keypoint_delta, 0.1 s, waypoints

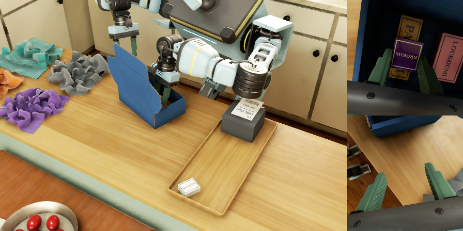R -197 869 1389, 8 93 -36, -79 -16 -59, 60. L -60 922 1176, -19 97 -18, -65 1 76, 39. Base. Camera 987, -1 65 76, 100 1 0

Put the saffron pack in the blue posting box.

R500500499500499499500499500 L501530499502500498497501505 B500500500
